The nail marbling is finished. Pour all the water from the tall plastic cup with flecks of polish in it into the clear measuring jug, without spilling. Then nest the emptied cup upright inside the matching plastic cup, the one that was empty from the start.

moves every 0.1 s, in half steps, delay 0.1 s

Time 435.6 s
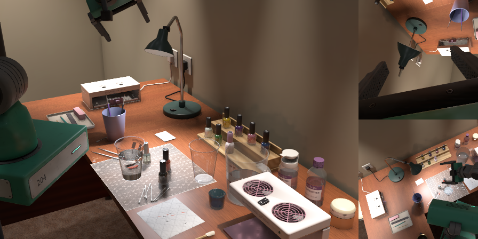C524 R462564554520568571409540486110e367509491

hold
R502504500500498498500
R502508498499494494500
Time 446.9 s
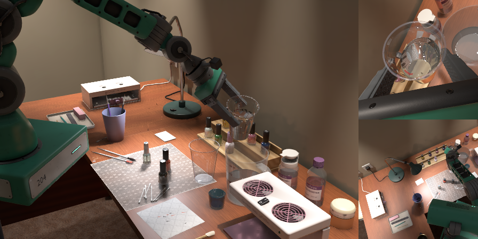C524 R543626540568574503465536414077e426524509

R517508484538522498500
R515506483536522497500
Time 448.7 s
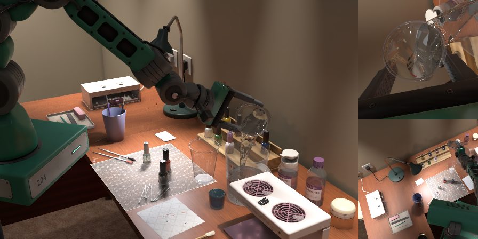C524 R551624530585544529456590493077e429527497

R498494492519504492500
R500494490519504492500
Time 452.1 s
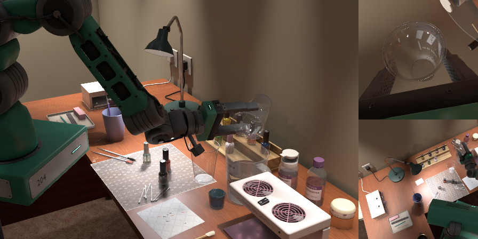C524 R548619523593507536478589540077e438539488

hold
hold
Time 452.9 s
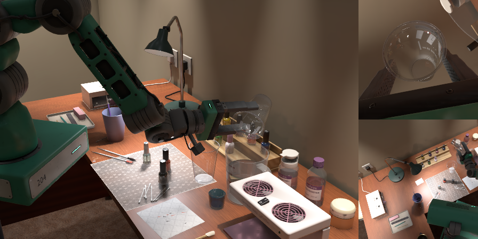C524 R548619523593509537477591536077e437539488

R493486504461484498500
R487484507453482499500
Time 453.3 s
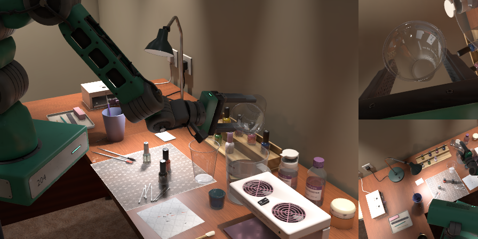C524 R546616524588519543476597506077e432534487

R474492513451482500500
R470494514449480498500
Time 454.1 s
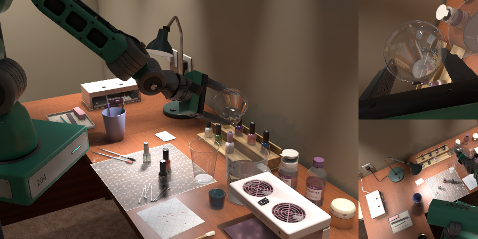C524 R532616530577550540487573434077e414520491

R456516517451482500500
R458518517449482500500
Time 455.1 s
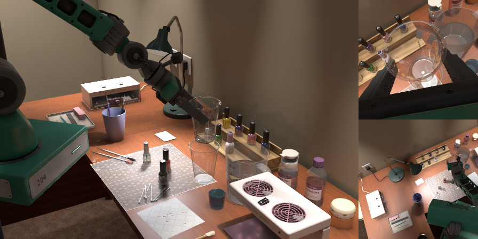C524 R515624537570570512514503401077e404517497

hold
hold
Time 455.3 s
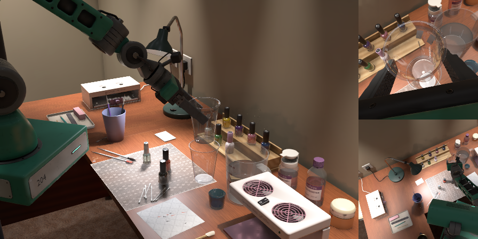C524 R515624537570570511515501401077e404517498

R500500500500500500500
hold
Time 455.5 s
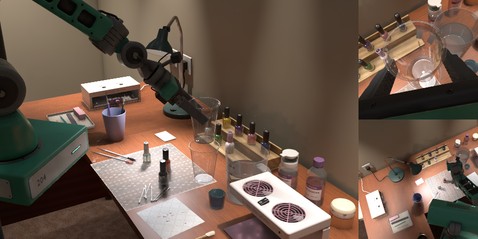C524 R515624537570570511515501401077e404517498

hold
hold
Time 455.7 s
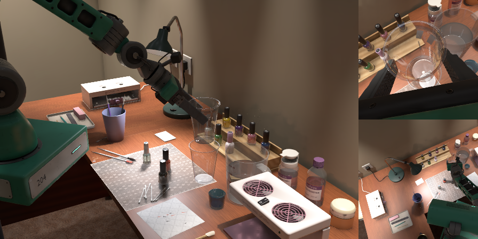C524 R515624537570570511515501401077e404517498

hold
hold
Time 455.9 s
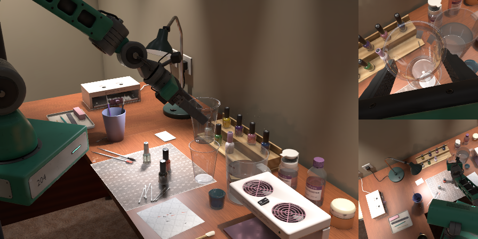C524 R515624537570570511515501401077e404517498

hold
hold
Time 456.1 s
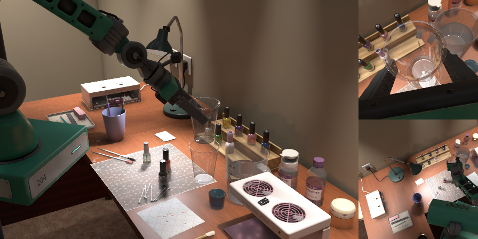C524 R515624537570570511515501401077e404517498

hold
hold
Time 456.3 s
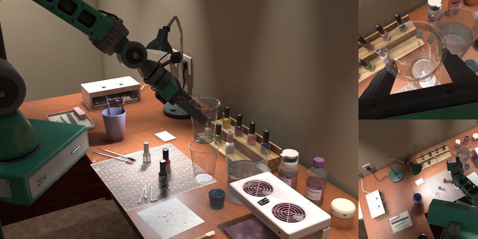C524 R515624537570570511515501401077e404517498

hold
hold
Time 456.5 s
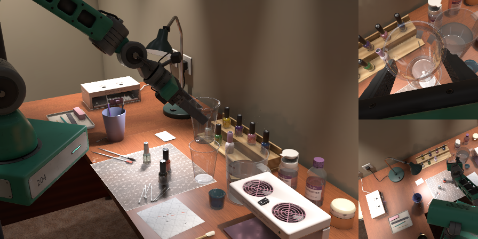C524 R515624537570570511515501401077e404517498

hold
hold
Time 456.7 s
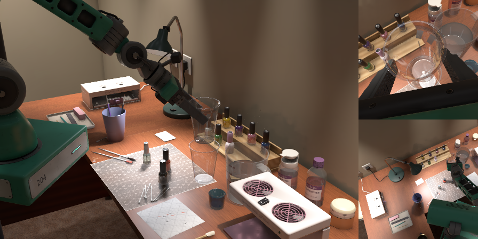C524 R515624537570570511515501401077e404517498

hold
hold
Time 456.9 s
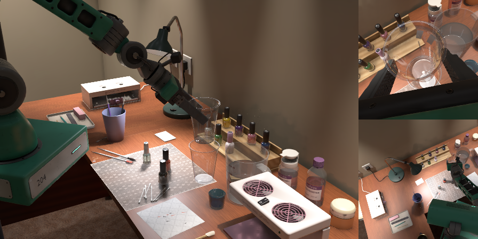C524 R515624537570570511515501401077e404517498

hold
R500510502
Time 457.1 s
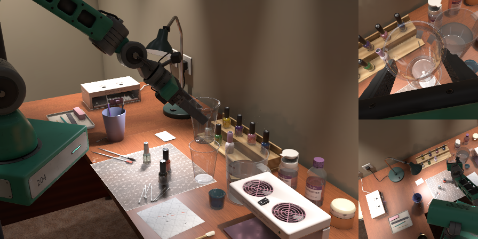C524 R515624537570570511515501401077e404517498

R501524504
R501544504
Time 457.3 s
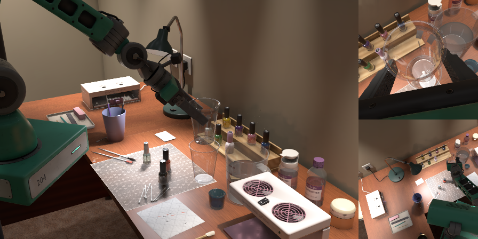C524 R515626537570570511515501401077e404517498

R500560502
R500564502
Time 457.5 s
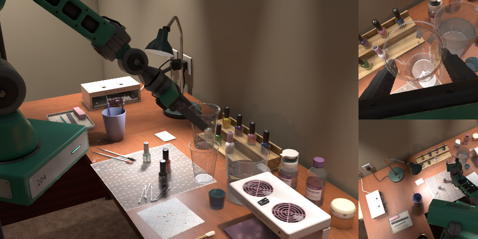C524 R515631538570571511515501401077e407518500

R498562502
R498552500
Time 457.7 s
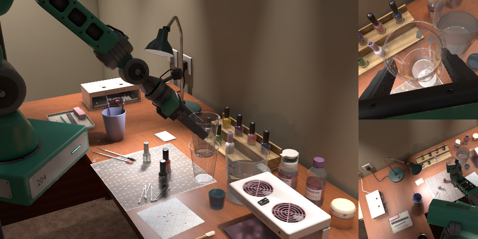C524 R515638538570571511514501401077e411520502

R500538500
R500524498
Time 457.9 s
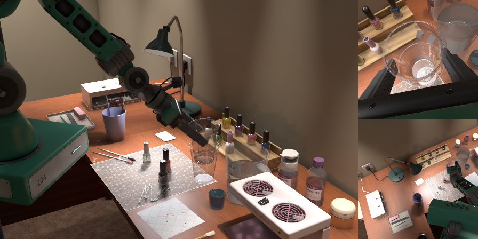C524 R515643538570570511515501401077e414523504

R500514498
R500504500
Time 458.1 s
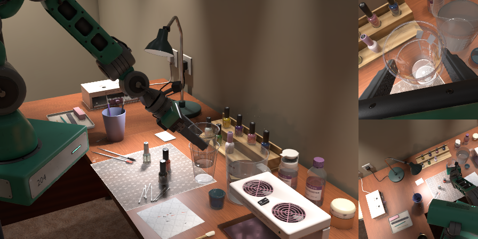C524 R515645538570570511515501401077e416524505

hold
hold
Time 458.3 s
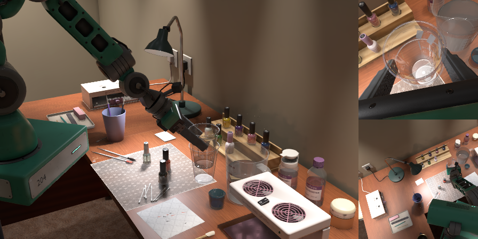C524 R515646538570570511515501401077e416524505

R500500500498500500511
hold
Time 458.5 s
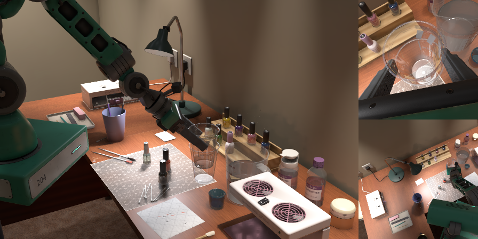C524 R515646538570570511515501401077e416524505

R500498500500500500500
R500498500
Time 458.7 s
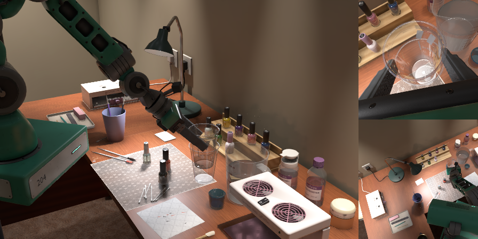C524 R515646538570571510515500401077e416525506

hold
hold
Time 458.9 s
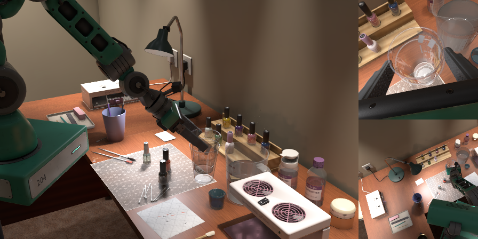C524 R515646538570571511515500401088e416524506

R500500500500500500522
hold
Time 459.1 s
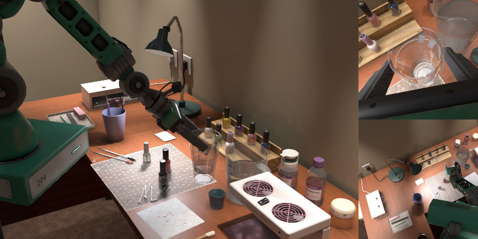C524 R515646538570571511515500401092e416524506

hold
hold
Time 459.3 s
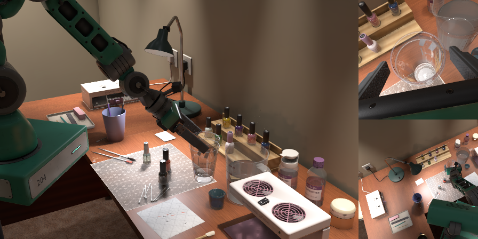C524 R515646538570571511515500401110e416524506

R498496500
R494486499
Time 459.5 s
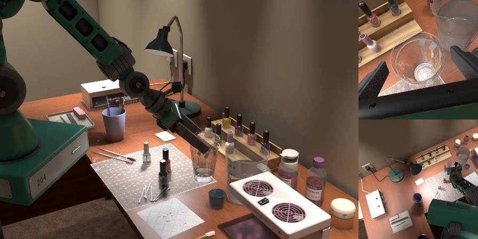C524 R515646538570571511515500401110e416524506

R487470496
R476454495
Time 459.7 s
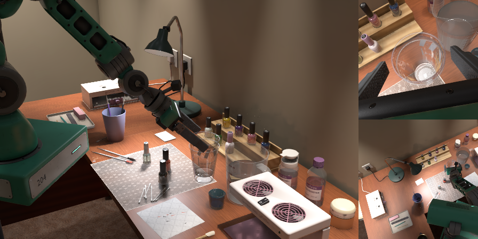C524 R514643538570570511515501401110e415524505

R464444495
R454436493
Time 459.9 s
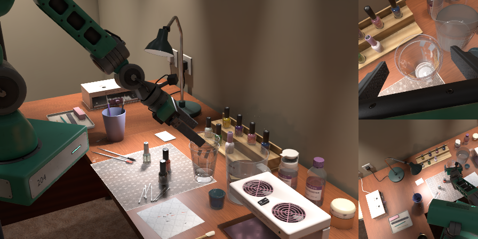C524 R511638537570570511515500401110e411521503

R449438492
R449444492
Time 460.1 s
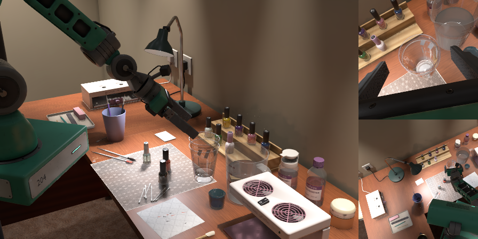C524 R506631536570570511515501401110e404518499

R458458492
R471474496
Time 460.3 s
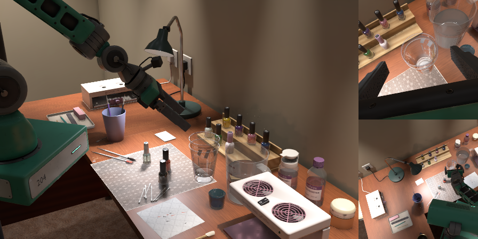C524 R501626536570570511515501401110e396515494

R483486497
hold
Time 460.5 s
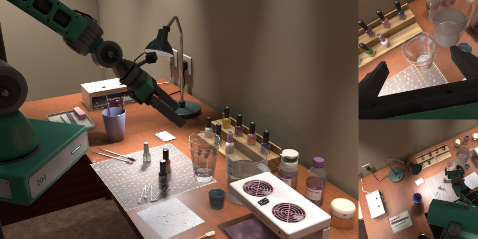C524 R498623535570570511515501401110e392515491

hold
hold
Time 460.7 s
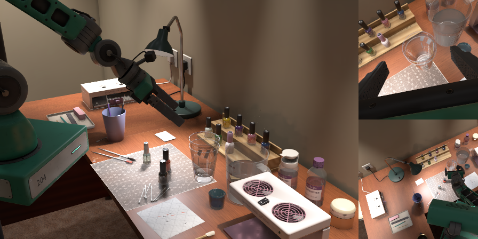C524 R498623535570570511515501401110e391514490

hold
hold
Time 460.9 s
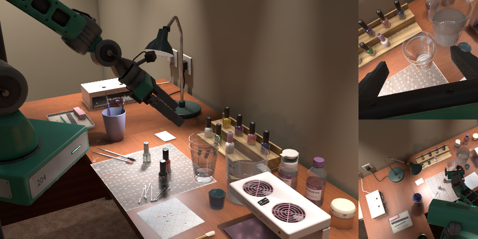C524 R498623535570571511515500401110e391514491

hold
hold
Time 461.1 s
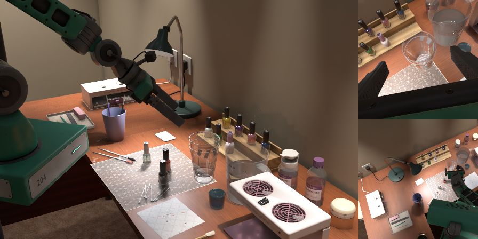C524 R498623535570571511515500401110e391514491

hold
hold
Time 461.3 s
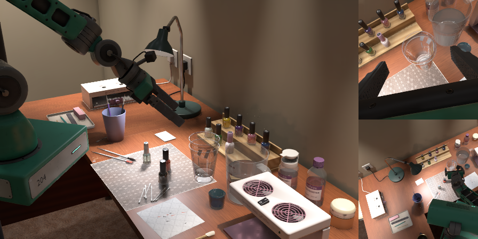C524 R498623535570571511515500401110e391514491

hold
hold
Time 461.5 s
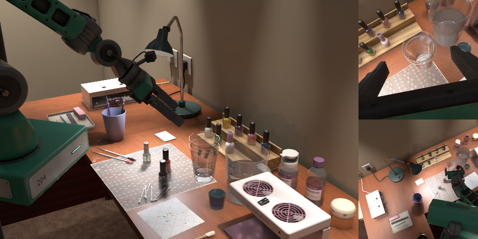C524 R498623535570571511515500401110e391514491

hold
hold
